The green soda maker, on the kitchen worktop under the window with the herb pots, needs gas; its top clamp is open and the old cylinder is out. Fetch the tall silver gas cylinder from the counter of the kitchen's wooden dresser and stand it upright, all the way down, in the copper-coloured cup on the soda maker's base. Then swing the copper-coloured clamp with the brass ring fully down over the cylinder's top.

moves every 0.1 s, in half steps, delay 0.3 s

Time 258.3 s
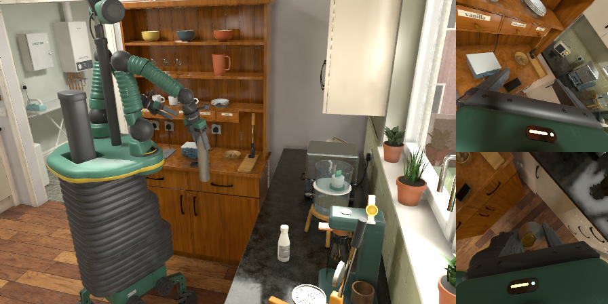C521 R472647641522595522571500430051e390544636 L419645774583553517542459419110e341546721

B464439506
B464438506
B464437506
B463437505
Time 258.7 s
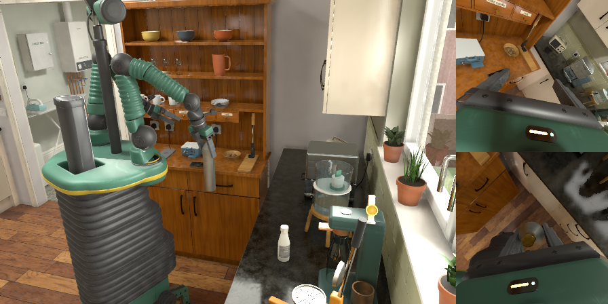C521 R481647615521595522572500431051e398544609 L426645747583553518543459420110e348546693

B462436505
B463437506
B463437506
B464438506
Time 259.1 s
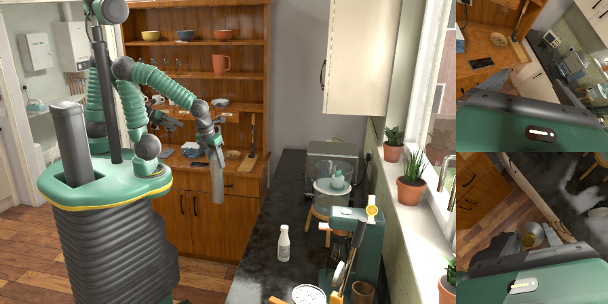C521 R491647587521595522573500432051e409544580 L434645718583553520545459421110e357546663

B464439505
B465441505
B466443505
B468445505
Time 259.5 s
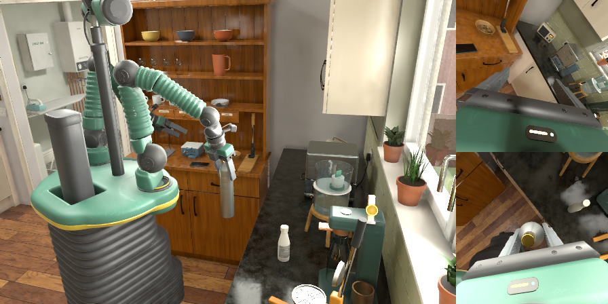C521 R501647558520595523575500433051e419544550 L442645688582553521546459421110e366546632

B469447505
B471450505
B473454504
B475457504
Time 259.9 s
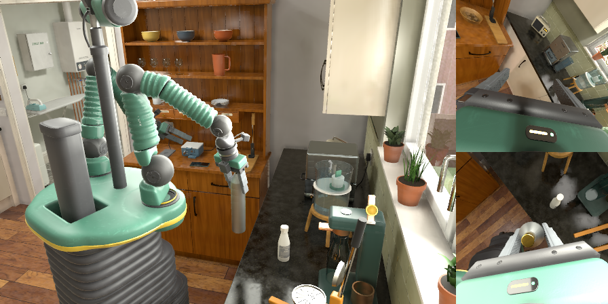C521 R511647532520595523576500435051e429544523 L450645661582553522547459422110e375546604

B476460503
B479464503
B481469503
R495492502 B484473503
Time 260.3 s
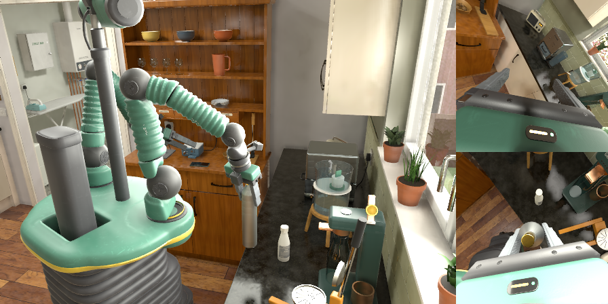C521 R520647511519595524577500436051e438544501 L457645639582553524549459423110e382546581

B486477502
B489481501
B492486501
B495490501
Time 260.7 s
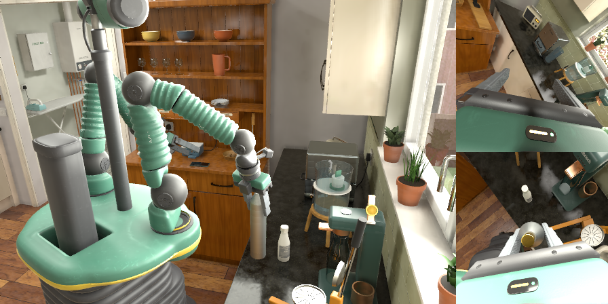C521 R526647496519595524577500436051e444544485 L462645624581553524549459423110e388546566

B497495501
hold
hold
hold
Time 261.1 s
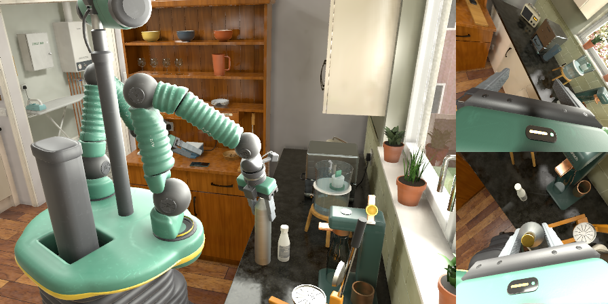C521 R529647490519595524577500437051e446544478 L464645617581553525549459423110e390546558

hold
hold
hold
R507494494
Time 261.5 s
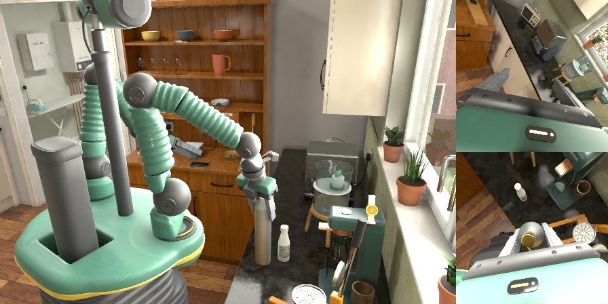C521 R528647490519595524577500437051e447544478 L464645618581553525550459423110e390546558

R519496491
R544500485
R566502480
R588504472
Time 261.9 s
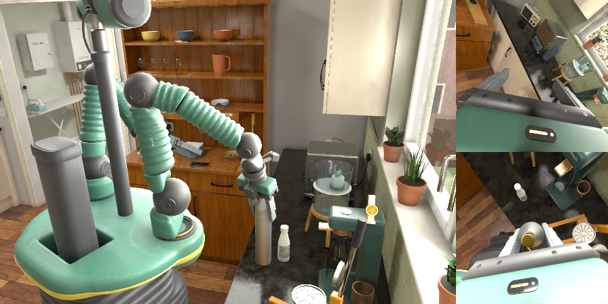C521 R529647490519595524577500437051e448544478 L464645617581553524549459423110e390546558

R598506468
R603508466
R603506466
R603506467
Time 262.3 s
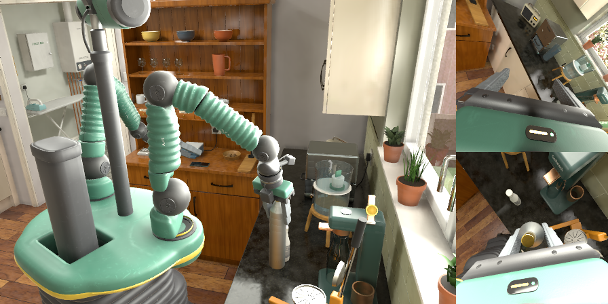C521 R543649486519595524578501437051e463543476 L464645617581553524549459423110e390546558

R603506467
R604506470
R605504471
R604504475
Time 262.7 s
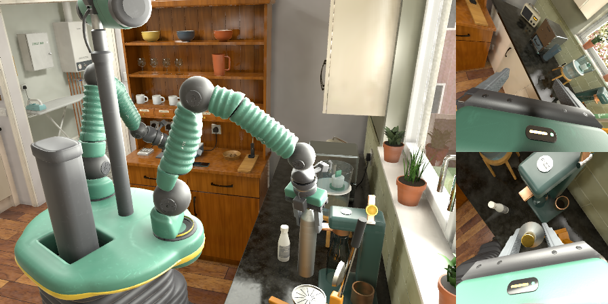C521 R565652479518595524578501437051e485547474 L464645617581553525549459423110e390546558

R602504478502502496500
R590504481
R575500485
R551496490
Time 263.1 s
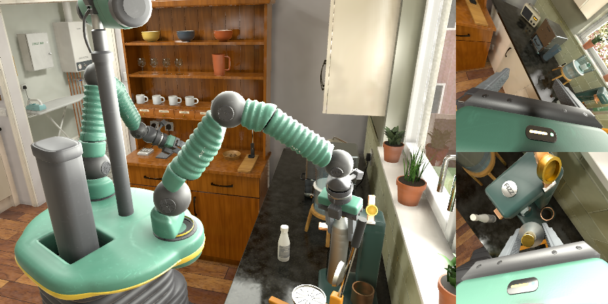C521 R587656474518595524578501437051e505557471 L464645617581553525550459423110e390546558

R530492496
R510490498499500497500
hold
hold
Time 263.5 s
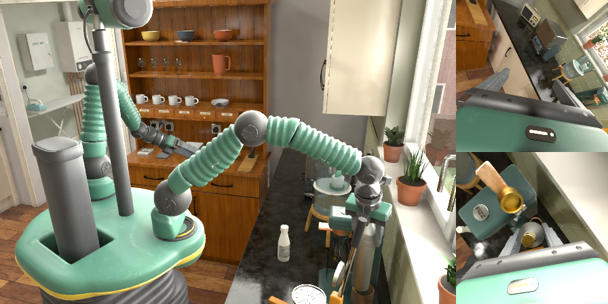C521 R604658470519595524577501436051e517569469 L464645617581553525550459423110e390546558

hold
R496490500
R496492505
R497494512
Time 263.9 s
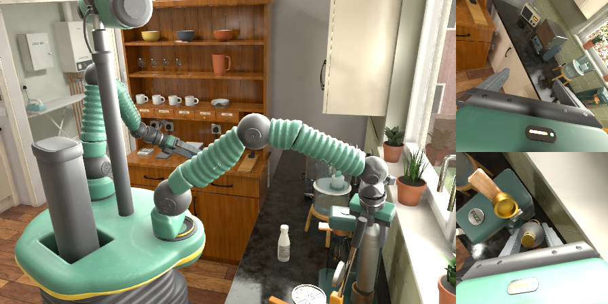C521 R606658470520595524577500436051e519570469 L464645617581553525550459423110e390546558

R497500516
R498512514
R496524509
R497530503
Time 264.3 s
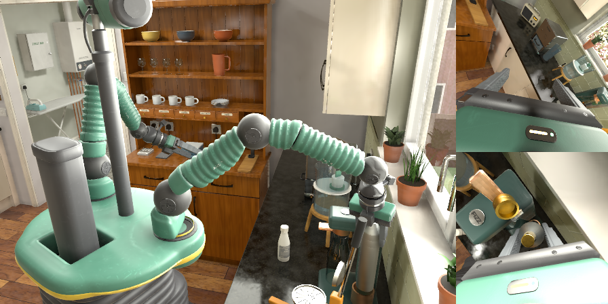C521 R606659471520595524577500436051e519570469 L464645617581553525550459423110e390546558

R496534500
R494536499
R496530498
R495520498
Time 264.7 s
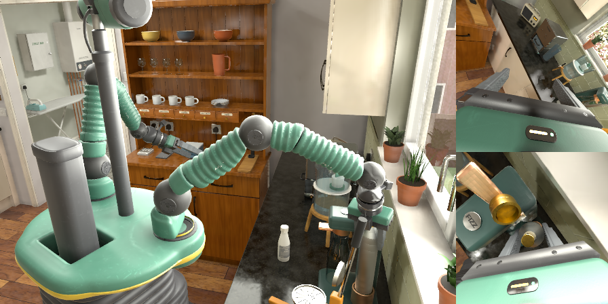C521 R607665473520595524577500436051e520572470 L464645617581553525550459423110e390546558

R494510499
R494506499
R496506500
R496504500
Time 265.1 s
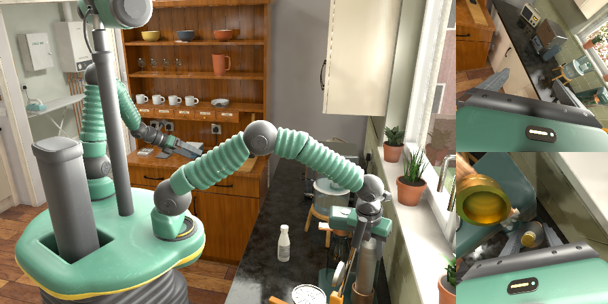C521 R607673473520595524577500436051e523575469 L464645617581553525550459423110e390546558

R496500500
hold
hold
hold
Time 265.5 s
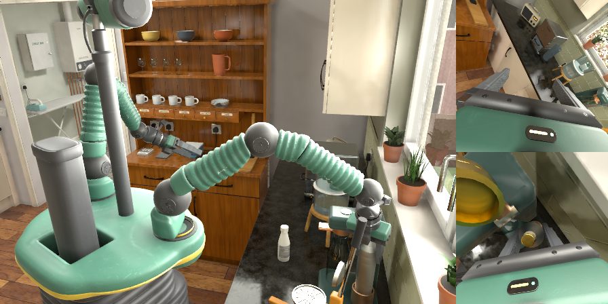C521 R607676473520595524577500436051e523576469 L464645617581553525550459423110e390546558

hold
R496500500e500504476
Re496506454
Re494508445
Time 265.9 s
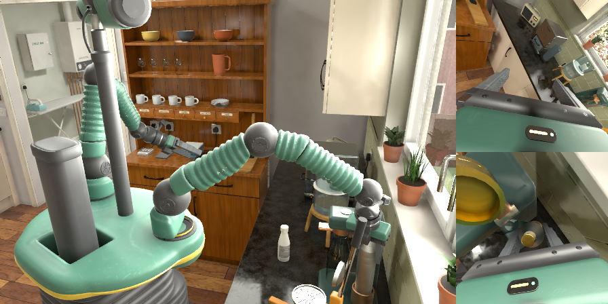C521 R607676473520595524577500436051e523576469 L464645617581553525549459423110e390546558

Re497516444
Re497518444
Re495524434 L497498501
Re495528434
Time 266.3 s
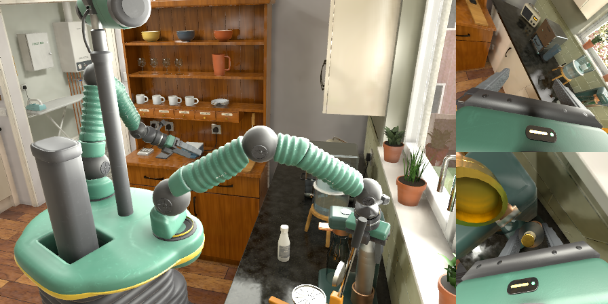C521 R607676474520595524577499436051e522576462 L464645617581553524549459423110e390546558

Re497530444
Re498534446
R496502500e498540446
Re498546446
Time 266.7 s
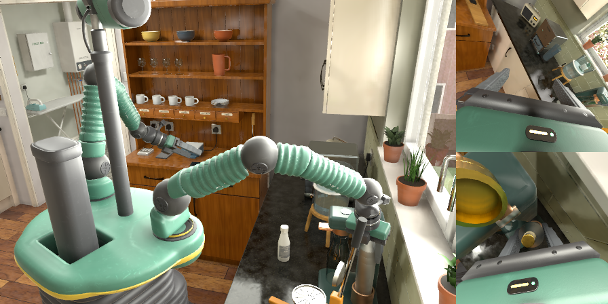C521 R607676474520595523577499436051e521580452 L464645617581553524549459423110e390546558

Re499552449
Re498558451
Re499564453
Re501570459
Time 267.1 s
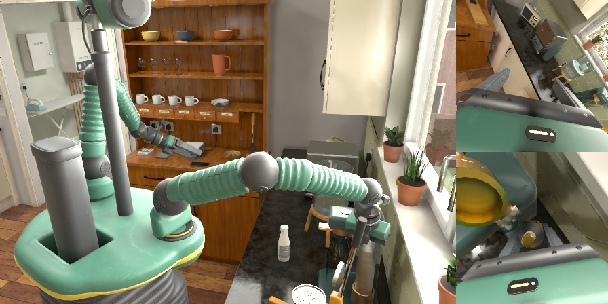C521 R607676474520595523577499436051e520586441 L464645617581553524549459423110e390546558

Re501576463
Re503584469
Re503588475
R499504502504500500516e500580485
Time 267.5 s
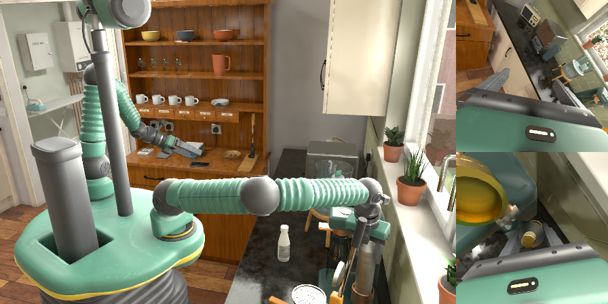C521 R606676473520595523577499437051e520597433 L464645617581553524549459423110e390546558

R499498502e499548493
R499488502
R496476498
R493466497501500498500
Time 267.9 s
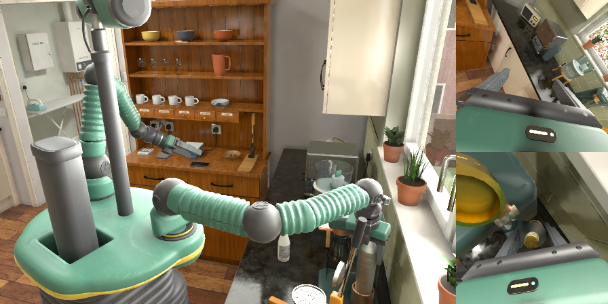C521 R607676473519595523577500437067e521613428 L464645617581553524549459423110e391546558

R492444494
R489422491
R484404491e491462500
R475396491
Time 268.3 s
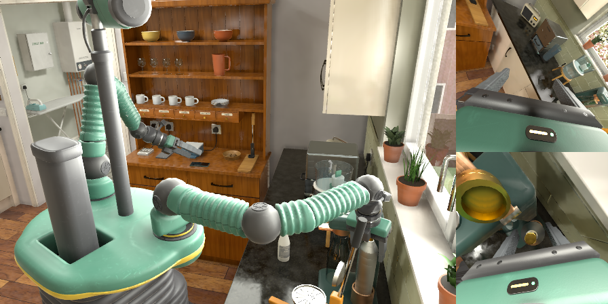C521 R606671473520595524577500436067e520613428 L464645617581553525549459423110e390546558

R458398501503498499500
R440410512505496498500
R419430525508496497500e454480462
R406450534510494498500e450498455
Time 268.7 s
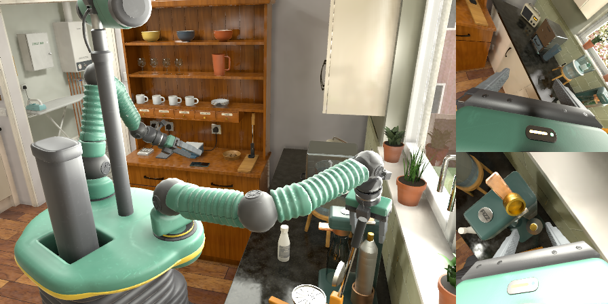C521 R603652471520595524577500436067e518604427 L464645617581553525549459423110e390546558

R400464541511492496500e450508455
R401470545511492496500e449512457
R400472551512492497500e451512462
R402476557512492497500e458506472
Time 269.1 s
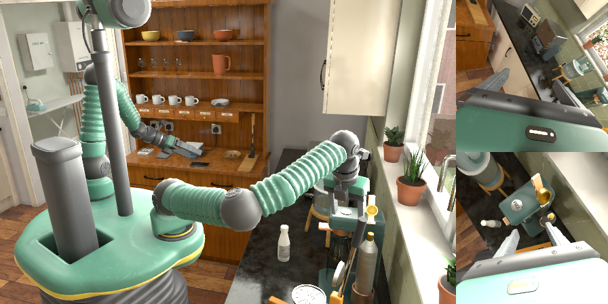C521 R586639477522593530579501439067e508599420 L464645617581553525549459423110e390546558

R406478563512492497500e464506477
R408480568512492497500e472506483
R412482574512492497500e483504490
R416484578512492497500e491500496
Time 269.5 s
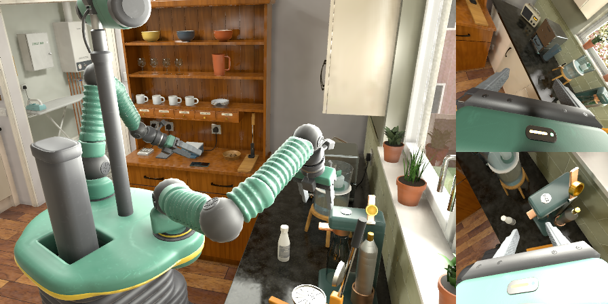C521 R567634487524589538582502443067e498600412 L464645617581553525549459423110e390546558

R418486584512492497500e498498499
R422486585513490495500e505494504
R421488587513490495500e507488508
R424488584512492497500e514484513
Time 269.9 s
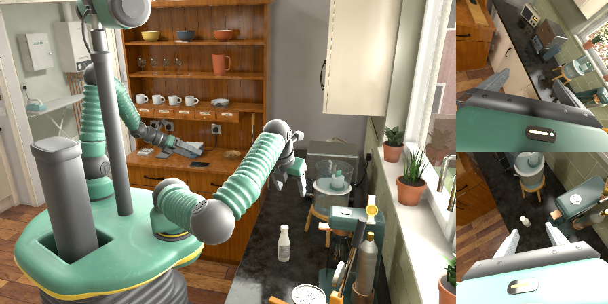C521 R549631503525585545585503447067e493599410 L464645617581553525550459423110e390546558

R432488577511494496500e517480516
R443490562511494496500
R459492543
R475494526504496500500
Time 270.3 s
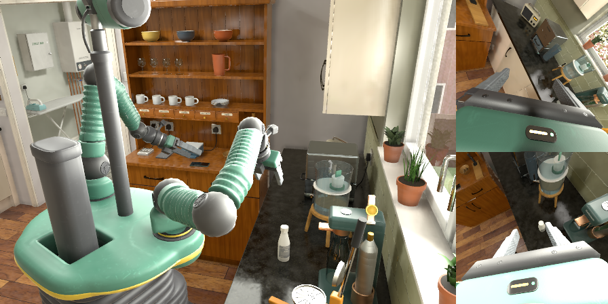C521 R534629520526581553588504452067e494596411 L464645617581553525550459423110e390546558

R488494512
R494496504
hold
hold
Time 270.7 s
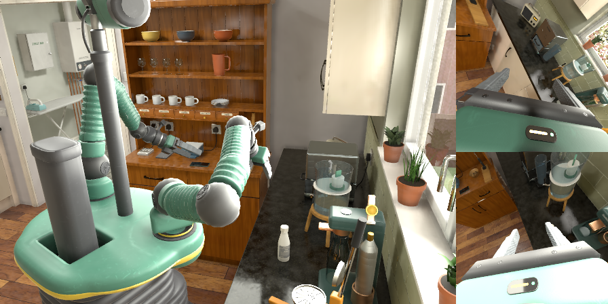C521 R527628528526579556589504454067e496592414 L464645617581553525549459423110e390546558

hold
hold
R497498501
hold
R497498501
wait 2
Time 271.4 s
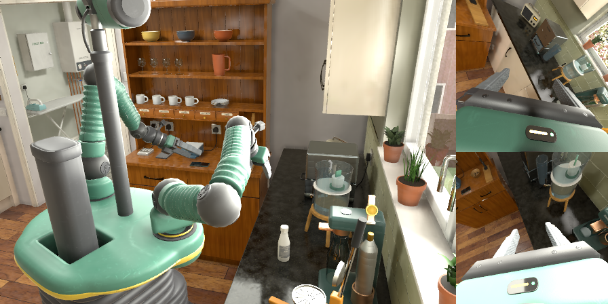C521 R527628528525578557589504455067e497592414 L464645617581553525549459423110e390546558

hold
B500501495
B501504484
B502508471
B504511458
B505513446
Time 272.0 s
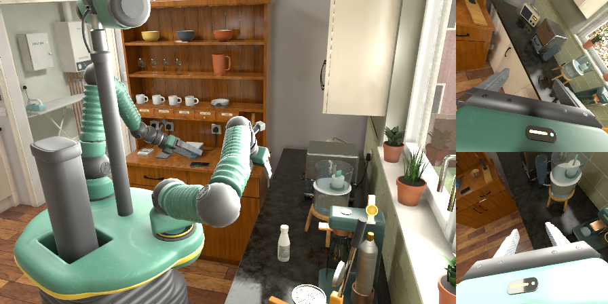C521 R528628527526578557589504454067e496592414 L465645617582553524549459423110e391546558

B505516437
B506517431
B506518427
B506517426
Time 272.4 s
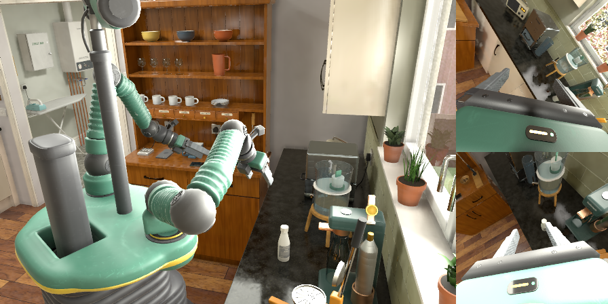C521 R528628515533578552581504442067e483592408 L479645613584553512537459417110e396546564

B506517429
B506516435
B505514443
B504511453
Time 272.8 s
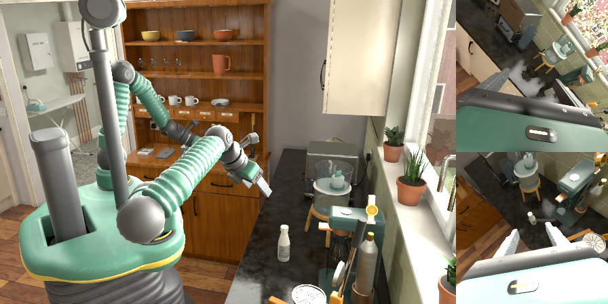C521 R525628496544578544567504425067e459592402 L498645602585553493518459411110e407546573

B503508466
B501505479
B501502491
B502501491
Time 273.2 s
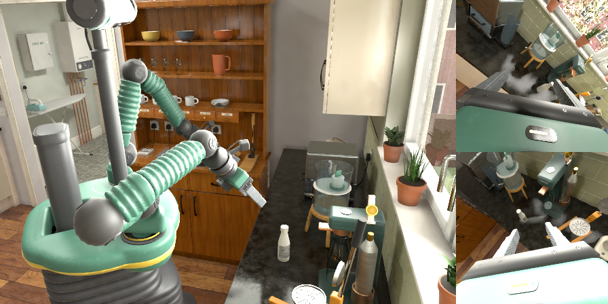C521 R521628483551578536554504416067e438592401 L512645592583553480503459409110e417546578

B504501481
B506501467
B509502455
B511503445
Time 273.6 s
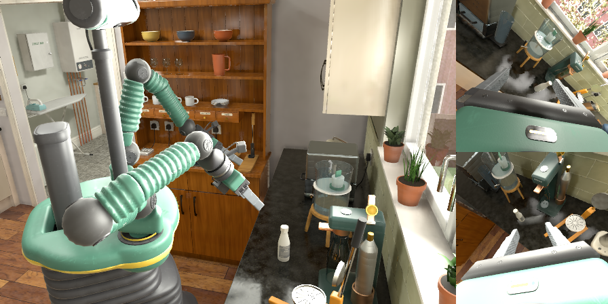C521 R519628479552578534550504413067e433592401 L515645589582553476500459409110e421546579

B513503437
R498496504 B514503431
B515503427
B516503425
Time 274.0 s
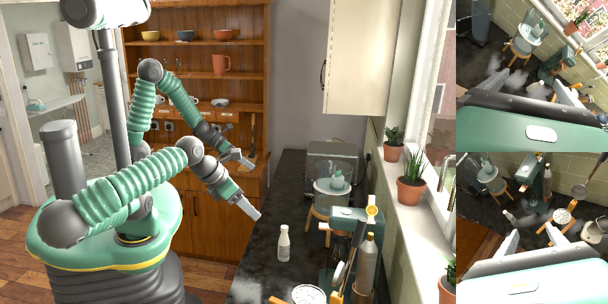C521 R517628465557578526537504407067e421592400 L528645574577553465486459410110e432546578

B516502425
B515502428
B513502434
B512503441
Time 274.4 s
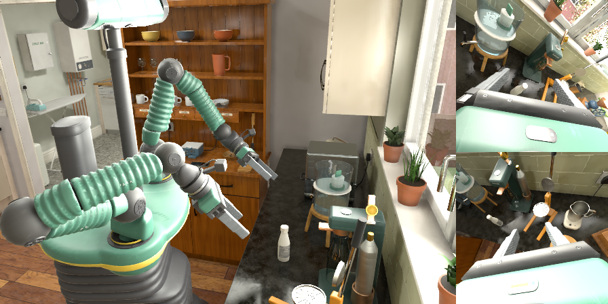C521 R509628445561578513515504401067e402592402 L545645548567553448467459415110e451546574

B510502451
B508502462
B505501474
B502501486
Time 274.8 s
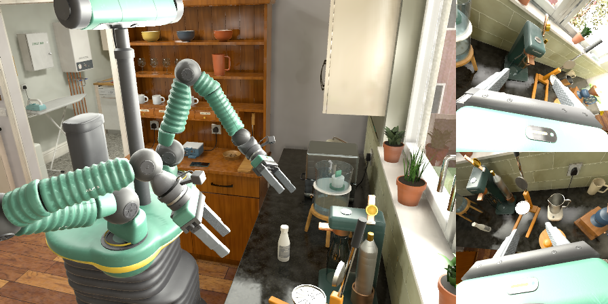C521 R499628428562578501496504400067e384592408 L554645523556553436451459423110e467546566

hold
hold
hold
hold
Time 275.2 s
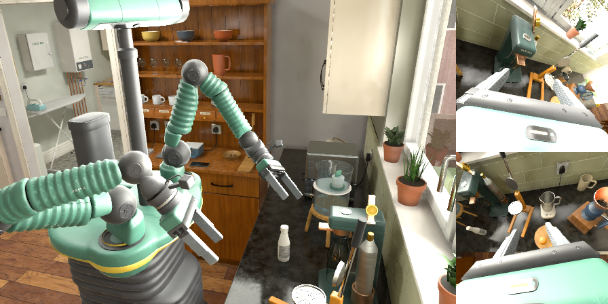C521 R494628423562578497489504401067e377592412 L556645514552553433446459427110e474546562

R501498503500500500460 L501498503500500500460
R507498508500498500460 L506496501500502500460
R518498515497496501460 L512492499501504498460
R539500524496494500460 L521490496503506497460
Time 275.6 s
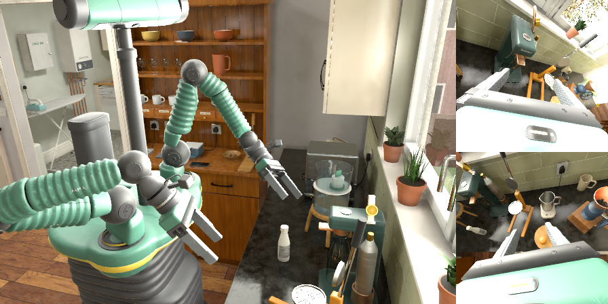C521 R494628423562578497489504401066e377592412 L555645514552553433446459427110e474546562

R559502535496490500470 L530488496503508497460
R576504545497488501500 L542486495506510496460
R588506553501486498500 L552484493506510496460
R594506558508490493500 L560480490509512495467
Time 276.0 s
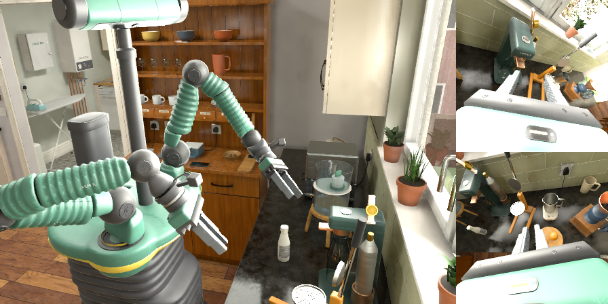C521 R500629427562579497493502400008e382588410 L559644514550553432443461428055e475546562

R595504561517492488500e589486479 L564478489510512492500
R594504560519494487500e588494481 L567476488513512491500
R593506557517496488500e591492488 L569474489513512491500
R593508555509498491500 L569474489513510491500
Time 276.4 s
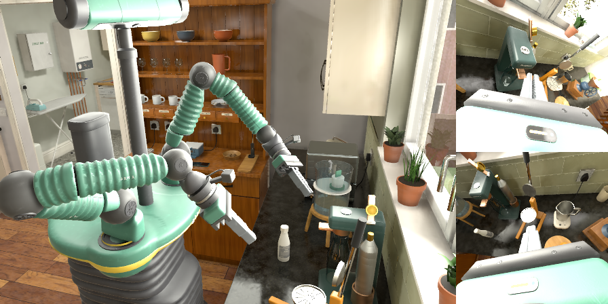C521 R519631437563577505501505400000e400579406 L570641511546556431436467431000e481549561

R593510555500498491500 L569476489514508489500
R593510555495498491500 L570476490515508487500
R593510555496500489500e603476535 L568476491515506487500
R594512554497502488500e603488535 L562478493514504489500
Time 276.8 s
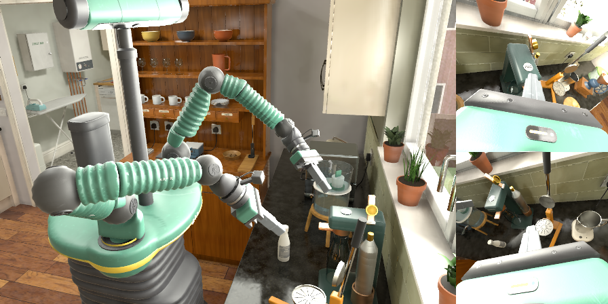C521 R539633449568572514504514401000e420576404 L585636508544560433428478434000e488552560

R593514551496502485500e602502533 L554480492513504491500
R591516550496500485500 L546482495511502490500
R591520550497500483500 L537484495509500491500
R591524550496500480500 L526488496505500494500
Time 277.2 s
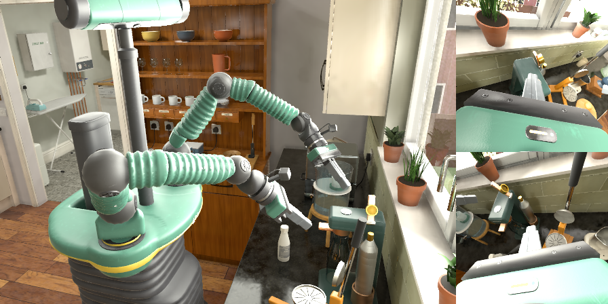C521 R559637460572568511505511401000e442571412 L599632506546563437424491436000e495557556

R588528549494498480500 L517490497504500495500
R575530543493494481500 L509494500
R561532534491492485500 L502494501501500498500
R539524524492494488500
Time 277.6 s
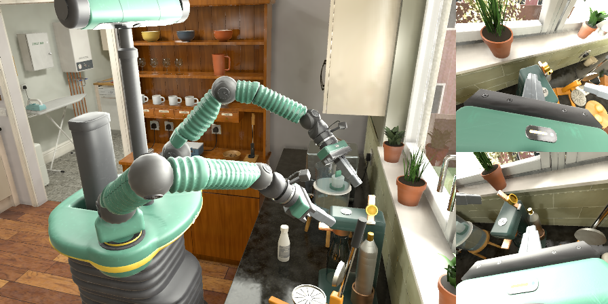C521 R578642470580560510507507401000e462576418 L606630505548564440423498436000e499560554

R522516514495496491500
R508506506
R502500501499498497500
hold
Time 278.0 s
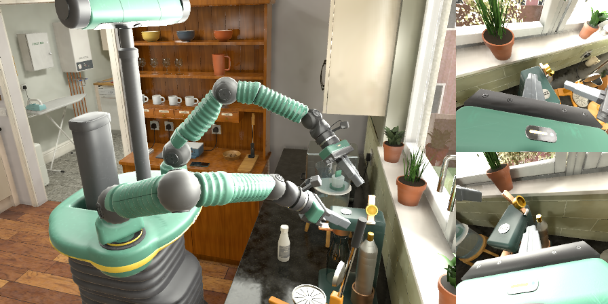C521 R590648477584553511512501401000e475587421 L608630505549564441423500436000e500560553

hold
hold
hold
R496496498 L496496500
R497496497
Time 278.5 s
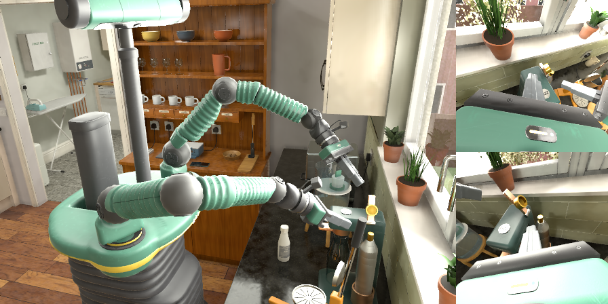C521 R591649477585551511513500401000e476589421 L607630505549564441423500436000e500560553

R497496497 L496494500
hold
hold
hold
R504500502 L502502496
